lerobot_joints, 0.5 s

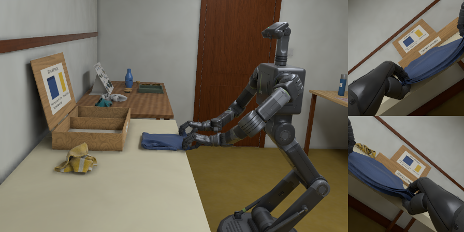R joints 19 35 -59 103 -51 -49 92, 504 -123 826, 70 7 -71, 71 7 71, 0, tips 16 44 121, 20 59 125, 4 60 124, -13 57 122, -27 59 109. L joints 59 35 -112 102 -39 -74 119, 506 103 826, 71 -8 -70, -70 8 -71, 5, tips 16 -40 122, 21 -60 125, 4 -61 125, -13 -56 122, -27 -58 109. Torso joints 323. Base. Camera 730 1899 1447, -8 -97 -24, -100 7 5
{"right_j1.pos": 19.5, "right_j2.pos": 34.9, "right_j3.pos": -58.6, "right_j4.pos": 103.0, "right_j5.pos": -51.4, "right_j6.pos": -48.6, "right_j7.pos": 91.9, "right_grip.pos": 0, "right_thumb_x.pos": 15.9, "right_thumb_y.pos": 44.3, "right_thumb_z.pos": 120.6, "right_index_x.pos": 20.3, "right_index_y.pos": 59.4, "right_index_z.pos": 124.5, "right_middle_x.pos": 4.3, "right_middle_y.pos": 59.6, "right_middle_z.pos": 123.7, "right_ring_x.pos": -12.6, "right_ring_y.pos": 57.0, "right_ring_z.pos": 122.0, "right_little_x.pos": -27.4, "right_little_y.pos": 58.9, "right_little_z.pos": 109.2, "left_j1.pos": 59.3, "left_j2.pos": 34.7, "left_j3.pos": -111.7, "left_j4.pos": 101.7, "left_j5.pos": -38.8, "left_j6.pos": -74.4, "left_j7.pos": 118.7, "left_grip.pos": 5, "left_thumb_x.pos": 16.0, "left_thumb_y.pos": -40.4, "left_thumb_z.pos": 121.7, "left_index_x.pos": 21.2, "left_index_y.pos": -60.1, "left_index_z.pos": 124.8, "left_middle_x.pos": 3.7, "left_middle_y.pos": -60.8, "left_middle_z.pos": 124.6, "left_ring_x.pos": -12.7, "left_ring_y.pos": -56.2, "left_ring_z.pos": 121.9, "left_little_x.pos": -27.5, "left_little_y.pos": -58.2, "left_little_z.pos": 109.2, "t1.pos": 323.5, "forward.pos": 0.0, "left.pos": 0.0, "turn_left.pos": 0.0}

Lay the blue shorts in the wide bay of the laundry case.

{"right_j1.pos": 18.8, "right_j2.pos": 35.4, "right_j3.pos": -58.5, "right_j4.pos": 104.8, "right_j5.pos": -51.0, "right_j6.pos": -49.4, "right_j7.pos": 91.0, "right_grip.pos": 0, "right_thumb_x.pos": 20.8, "right_thumb_y.pos": 73.8, "right_thumb_z.pos": 103.6, "right_index_x.pos": 19.6, "right_index_y.pos": 37.1, "right_index_z.pos": 115.6, "right_middle_x.pos": 5.1, "right_middle_y.pos": 48.5, "right_middle_z.pos": 120.3, "right_ring_x.pos": -12.6, "right_ring_y.pos": 53.5, "right_ring_z.pos": 122.0, "right_little_x.pos": -27.5, "right_little_y.pos": 55.8, "right_little_z.pos": 109.2, "left_j1.pos": 59.1, "left_j2.pos": 35.4, "left_j3.pos": -111.7, "left_j4.pos": 103.5, "left_j5.pos": -38.3, "left_j6.pos": -75.2, "left_j7.pos": 117.5, "left_grip.pos": 0, "left_thumb_x.pos": 16.7, "left_thumb_y.pos": -49.9, "left_thumb_z.pos": 118.3, "left_index_x.pos": 20.7, "left_index_y.pos": -50.8, "left_index_z.pos": 121.8, "left_middle_x.pos": 4.7, "left_middle_y.pos": -56.5, "left_middle_z.pos": 123.6, "left_ring_x.pos": -12.7, "left_ring_y.pos": -55.2, "left_ring_z.pos": 121.9, "left_little_x.pos": -27.5, "left_little_y.pos": -57.1, "left_little_z.pos": 109.2, "t1.pos": 323.4, "forward.pos": 0.0, "left.pos": 0.0, "turn_left.pos": 0.0}
